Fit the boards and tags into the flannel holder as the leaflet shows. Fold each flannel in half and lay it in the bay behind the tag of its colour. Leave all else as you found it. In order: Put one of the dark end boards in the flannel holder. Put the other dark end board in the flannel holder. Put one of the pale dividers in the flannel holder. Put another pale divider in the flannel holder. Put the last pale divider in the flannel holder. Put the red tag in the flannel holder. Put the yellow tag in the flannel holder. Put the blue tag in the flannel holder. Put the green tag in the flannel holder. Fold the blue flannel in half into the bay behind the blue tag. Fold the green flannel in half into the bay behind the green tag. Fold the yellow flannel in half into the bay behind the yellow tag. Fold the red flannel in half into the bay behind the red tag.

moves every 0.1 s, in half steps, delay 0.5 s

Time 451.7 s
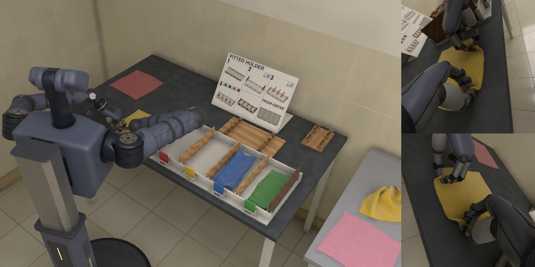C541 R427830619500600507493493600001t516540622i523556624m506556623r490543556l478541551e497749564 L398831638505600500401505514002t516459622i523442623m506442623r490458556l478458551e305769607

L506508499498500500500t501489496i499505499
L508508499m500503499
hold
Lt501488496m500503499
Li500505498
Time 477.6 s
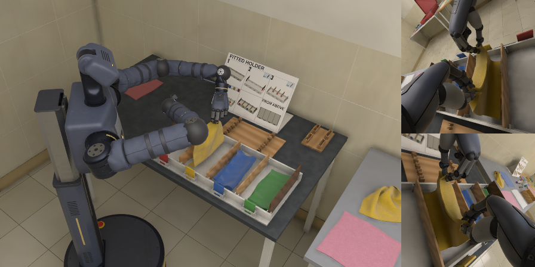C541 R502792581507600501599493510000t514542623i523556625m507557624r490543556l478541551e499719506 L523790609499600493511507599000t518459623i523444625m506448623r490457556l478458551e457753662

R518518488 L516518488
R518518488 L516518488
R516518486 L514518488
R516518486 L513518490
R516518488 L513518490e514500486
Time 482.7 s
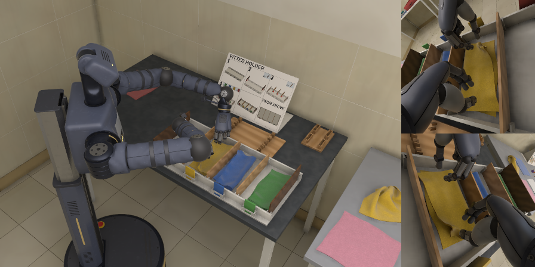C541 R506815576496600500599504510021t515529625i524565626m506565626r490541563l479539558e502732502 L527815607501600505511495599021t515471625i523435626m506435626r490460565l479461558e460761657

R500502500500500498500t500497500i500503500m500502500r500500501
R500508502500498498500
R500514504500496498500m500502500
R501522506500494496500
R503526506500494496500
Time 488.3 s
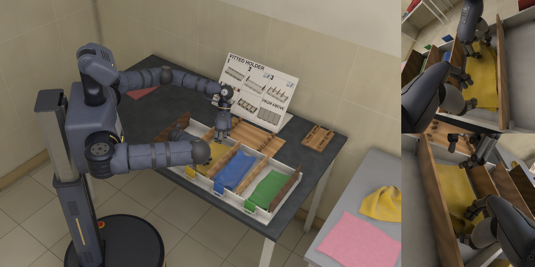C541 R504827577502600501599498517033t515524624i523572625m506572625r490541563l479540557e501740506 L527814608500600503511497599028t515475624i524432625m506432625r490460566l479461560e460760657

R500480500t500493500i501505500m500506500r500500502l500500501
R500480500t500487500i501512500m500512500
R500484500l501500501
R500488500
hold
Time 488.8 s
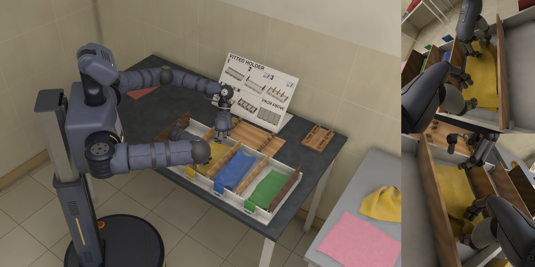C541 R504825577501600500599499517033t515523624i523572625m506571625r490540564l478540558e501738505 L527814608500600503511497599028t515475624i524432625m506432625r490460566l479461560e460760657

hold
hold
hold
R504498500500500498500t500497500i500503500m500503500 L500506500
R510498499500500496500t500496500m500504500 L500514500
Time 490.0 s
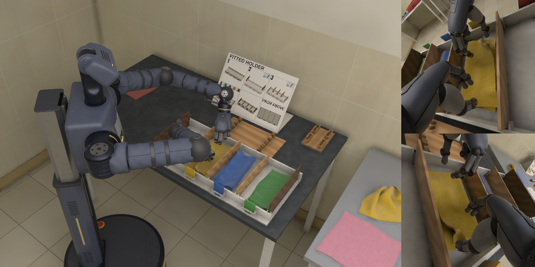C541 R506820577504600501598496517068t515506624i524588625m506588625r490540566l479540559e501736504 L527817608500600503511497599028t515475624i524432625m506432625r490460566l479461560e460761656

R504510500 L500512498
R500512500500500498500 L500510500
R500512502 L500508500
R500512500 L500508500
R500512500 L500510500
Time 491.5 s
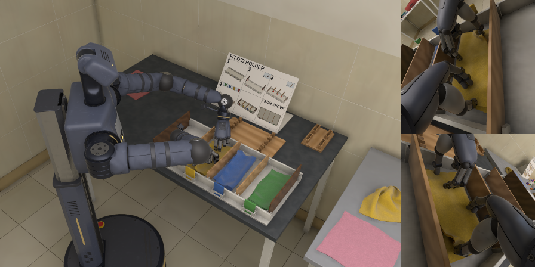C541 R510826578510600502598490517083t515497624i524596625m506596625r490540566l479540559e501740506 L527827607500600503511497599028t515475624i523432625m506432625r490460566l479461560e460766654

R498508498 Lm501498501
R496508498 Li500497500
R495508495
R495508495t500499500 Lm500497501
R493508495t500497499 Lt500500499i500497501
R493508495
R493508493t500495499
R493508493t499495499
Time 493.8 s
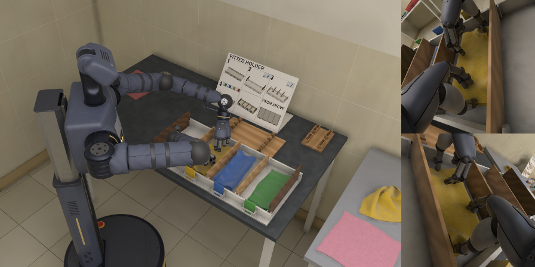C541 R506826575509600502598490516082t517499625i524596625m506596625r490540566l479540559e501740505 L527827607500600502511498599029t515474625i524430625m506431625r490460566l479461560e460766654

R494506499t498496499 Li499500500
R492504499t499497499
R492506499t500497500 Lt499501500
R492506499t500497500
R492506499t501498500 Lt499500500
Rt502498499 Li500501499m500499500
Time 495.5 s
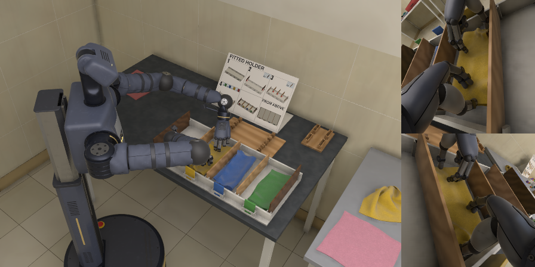C541 R503827575509600502598491517083t516498624i524596625m506596625r490540566l479540559e501740506 L527827607500600502511498599029t515475624i524431625m506431625r490460566l479461560e460766654

R508472503t499501500 L500472500
R508468501 L500466500e501480508
R508468501 L500462500e499478510
R508472501 L500466500e501482506
R506478501 L500470498
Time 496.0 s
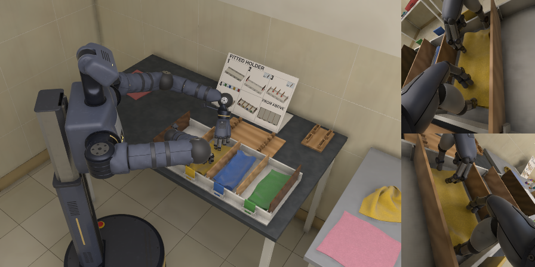C541 R504823575510600502598490517084t516496624i524596625m506596625r490540566l479540559e501738505 L527825608500600503511497599028t515474624i524432626m506431626r490460566l479461560e460765655

R506484503 L498478498
R504488500 L500484500
R502492500
L500498500
hold
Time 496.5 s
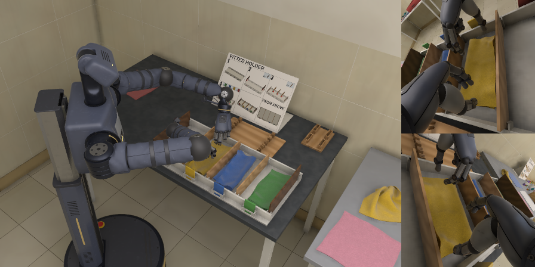C541 R507814576510600502598490517083t515497624i524596625m506596625r490540566l479540559e502732503 L527815608500600503511497599028t515474624i524432626m506432626r490460566l479461560e460760657

hold
R500490500t500505500i500495500m500495500 L500492500t500503500i500496500m500497500
R500478500t500513500i500488500m500487500 L500484500t500510500i500490500m500490500
R500466498t500513500i500488500 L500474500
R500458496t500512500i500488500m500489500 L498468498
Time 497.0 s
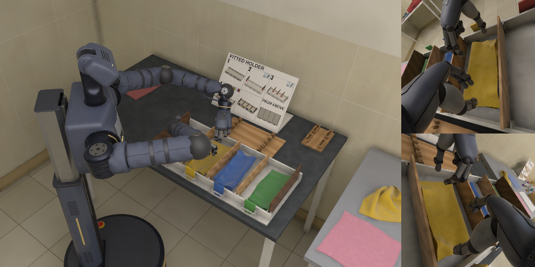C541 R507812576510600502598490517083t515497624i524596625m506596625r490540566l479540559e501730502 L527812608500600503511497599028t515474624i524432626m506432626r490460566l479461560e460759657

R508462483500492502500t500503500i500498500m500499500 L501462492
R516470466500484502500t500508500i499496500m500496500r500500498l500500498 L506462485500498500500
R524480453500480502500t500499500i500499500m500500501r499500500l500499500 L514472469498494500500
R529486445498476502500t500506500i500495500m500496500r500500499 L520482456498494500500
R529488443498474502500t499500500i500499500m500498500r500500501 L523486448498492500500
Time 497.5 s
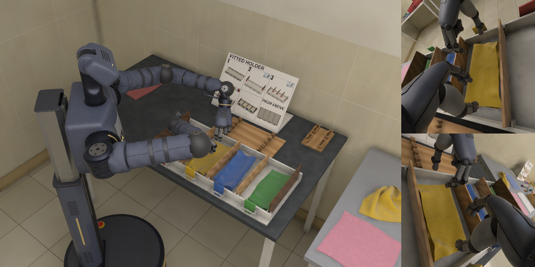C541 R508805576510600502598490517056t515511624i524582625m506582625r490540566l479540559e501726501 L527807608500600503511497599046t515484624i524423626m507422626r490460566l479461560e460757658

R529488443500476502500t500507499i500497499m500496499r500501500 L523486446498492500500e526490473
R529488443500476502500t500499500i500501500m500499500r500500501 L523486446498492500500
R529488443498474504500m500501500 L523486446496492500500
R529486445498474504500 L523486446496492500500
R529488445500476502500m500501500 L523488448496492500500
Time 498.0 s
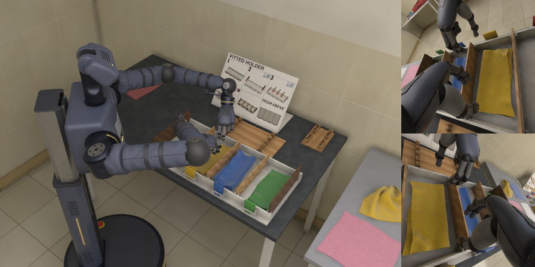C541 R513800565508600502594492534047t515516624i524578625m506579625r490540565l479539559e500721485 L530800600500600502507498600047t515484624i524422626m507422626r490460566l479461560e463755655

R527488445500476502500 L520488454498492500500
R527488449500478502500 L517488458498492500500
R524490457500480502500e475502455 L515490464498494500500
R518492466498484502500e480504463 L512494471498496500500
R511496475498488502500e487506476 L509496479
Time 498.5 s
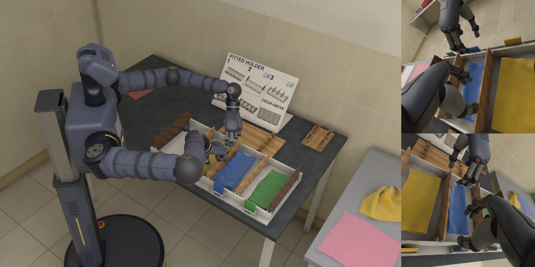C541 R522796548505600503582495558047t515516624i524578625m506578625r490540566l479539559e492717458 L537796583500600499499501600047t515484624i524422626m506422626r490460566l479461560e471753645

R508496483500492500500e490508483 L506496487500498500500
R505498493e495506489
hold
R500500500
hold
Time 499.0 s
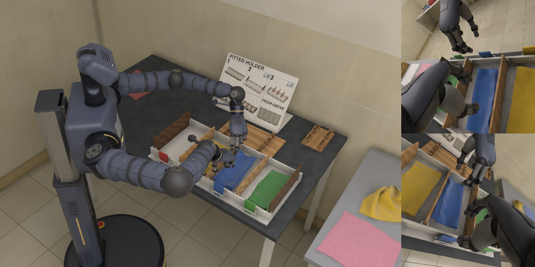C541 R527794537502600503571496570048t515516624i524578625m506578625r490540566l479539559e487716448 L541794574500600497494503600047t515484624i524422626m507422626r490460566l479461560e475753639

L500500500
B500500502
B500500507
B500500514
B500500520
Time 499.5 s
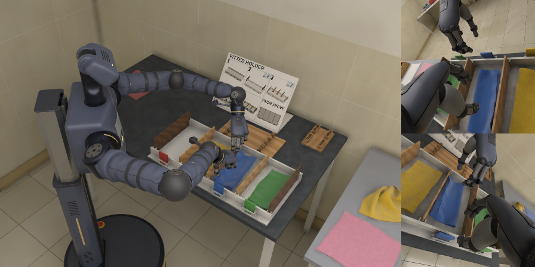C541 R528794536502600503569496572048t515516624i524578625m506578625r490540566l479539559e485717445 L541793573500600497493503600047t515484624i524422626m507422626r490460566l479461560e475752638

B500500524
L500500502 B500500529
R498500502 B500500534
L500500502 B500500539
B500500544
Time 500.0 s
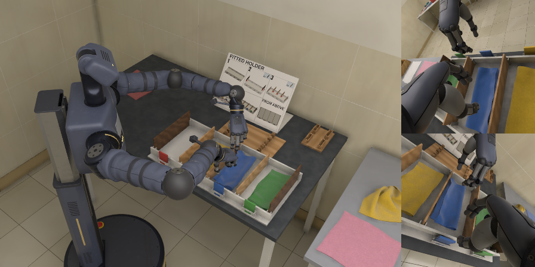C541 R528794540502600503567496574048t515516624i524578625m506578625r490540566l479539559e489717449 L540793578500600497489503599047t515484624i524422626m506422626r490460566l479461560e472752641

R500500502 B500500549
L498500502500498498500 B500500553
B500500557
B500500561
B500500564
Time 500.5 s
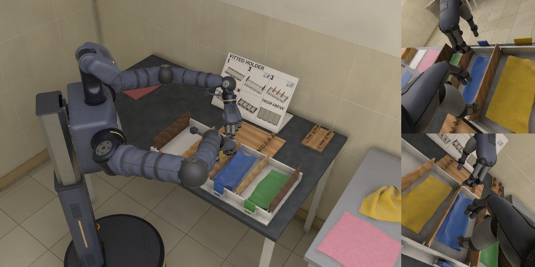C541 R527794559502600503556496583048t515516624i524578625m506578625r490540566l479539559e501717463 L534793599500600497476503597047t515484624i524422626m507422626r490460566l479461560e458752651

R500498502 B500500567
B500500571
R498498500500498500500 B500500574
R498500500 L498498502 B500500576
B500500578
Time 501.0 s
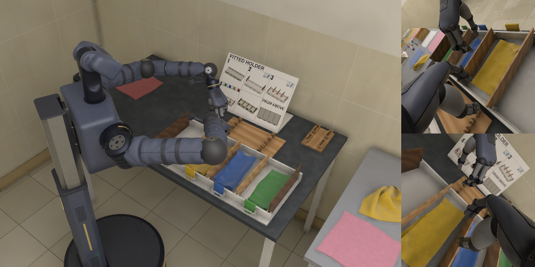C541 R521794589501600504536496593048t515516624i524578625m506578625r490540566l479539559e517717490 L518793629502600498454503589047t515484624i524422626m507422626r490460566l479461560e432752663

B500500580
B500500582
B500500583
B500500584
B500500584
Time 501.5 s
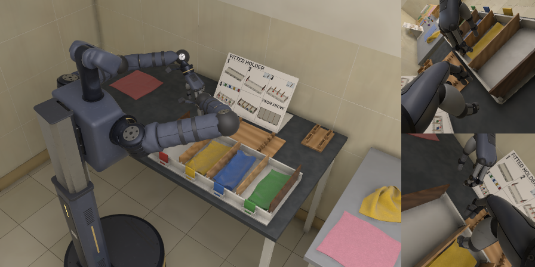C541 R505794620500600504510496599048t515516624i524578625m506578625r490540566l479539559e526717519 L492793658502600498433503574047t515484624i524422626m506422626r490460566l479461560e404752668

B500500584
B500500584
B500500584
B500500583
B500500581
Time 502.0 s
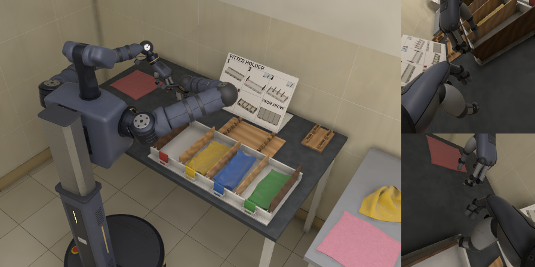C541 R475794651499600503478497597048t515516624i524578625m506578625r490540566l479539559e527717562 L451793684502600499413503549047t515484624i524422626m506422626r490460566l479461560e364752665

B500500579
B500500577
B500500575
B500500572
B500500569
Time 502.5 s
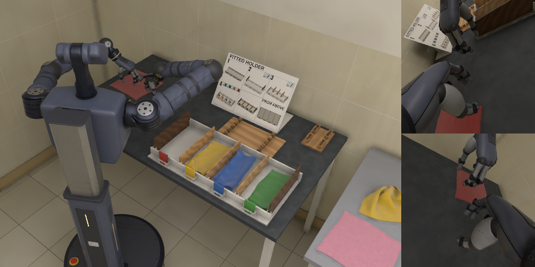C541 R433794673498600503445497584048t515516624i524578625m506578625r490540566l479539559e511717611 L399793695503600500401503516047t515484624i524422626m507422626r490460566l479461560e321752645

B500500566
B500500563
L502500500 B500500559
B500500554
B500500550
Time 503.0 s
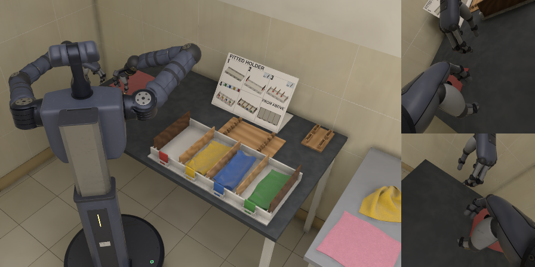C541 R395794679497600502424497565048t515516624i524578625m506578625r490540566l479539559e487717641 L356793690503600501401503487047t515484624i524422626m507422626r490460566l479461560e295752620

B500500546
B500500541
R502500500 B500500536
L502498500 B500500531
B500500526
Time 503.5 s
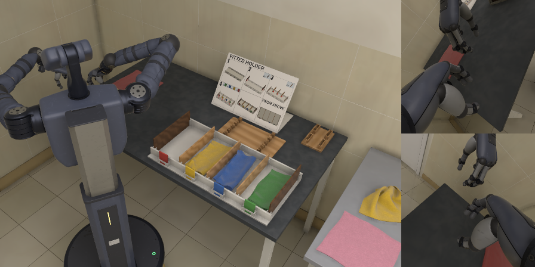C541 R365794676497600501412497546048t515516624i524578625m506578625r490540566l479539559e463717659 L325793678503600501406503465047t515484624i524422626m506422626r490460566l479461560e281752597

L502500500 B500500521
L502500500 B500500516
R502498500500502500500 B500500510
L502500500 B500500505
B504500501
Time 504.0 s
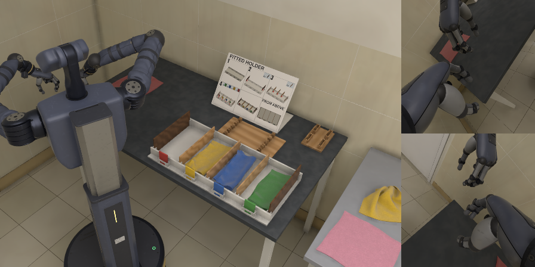C541 R348794671497600501406496534048t515516624i524578625m506578625r490540566l479539559e447717668 L308793668502600502412503453047t515484624i524422626m506422626r490460566l479461560e275752581

R502500500 B515500500
B528500499
L495506507498502498500 B539500499
B548500499
L498502504 B555500500
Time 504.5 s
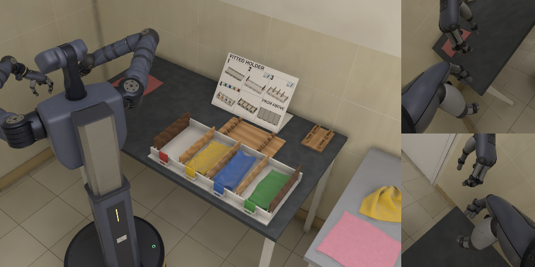C541 R343793669497600501405496532048t515516624i524578625m506578625r490540566l479539559e443717669 L303793665502600502413503450047t515484624i524422626m507422626r490460566l479461560e274752577

B559500500
B559500500
B557500499
B552500499
B544500500
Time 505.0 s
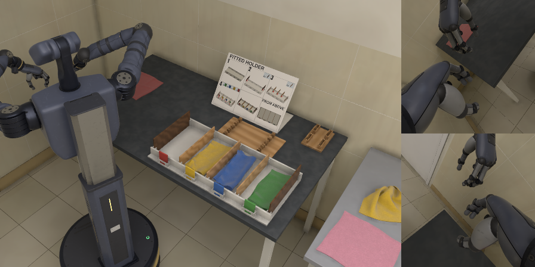C541 R330793688497600501405496532048t515516624i524578625m506578625r490540566l479539559e430717688 L291793684503600501413503451047t515484624i524422626m506422626r490460566l479461560e261752597

B533500500
B521500500
B509500499
B501500494
B499500484
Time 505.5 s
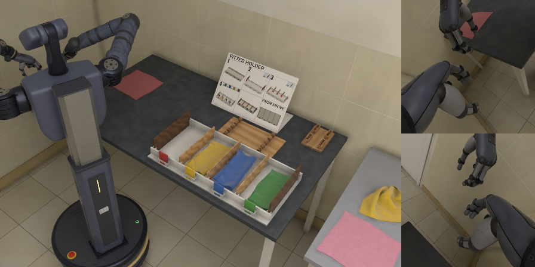C541 R314794711497600500405497532048t515516624i524578625m506578625r490540566l479539559e416717709 L275794707503600501413503451047t515484624i524422626m506422626r490460566l479461560e246752618

B499500472
R501502504 L501502504 B500500462
L503502504 B500500452
R504500500 B500500443
B500500436
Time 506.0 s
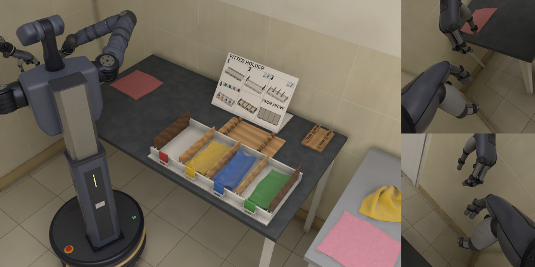C541 R313793718497600501406497534048t515516624i524578625m506578625r490540566l479539559e413717716 L273793715503600501412503453047t515484624i524422626m507422626r490460566l479461560e241752628

L502498498 B500500431
B500500427
B500500424
R502500500 L502500500 B500500423
B500500424
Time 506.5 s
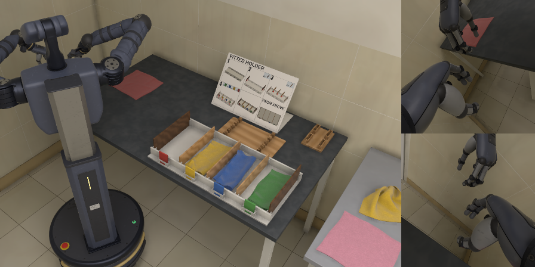C541 R339793725497600501414497552048t515516624i524578625m506578625r490540566l479539559e436717704 L299793730503600501404503471047t515484624i524422626m506422626r490460566l479461560e251752651

B500500427
B500500432
B500500438
R496500500 L496498500 B500500446
B500500455
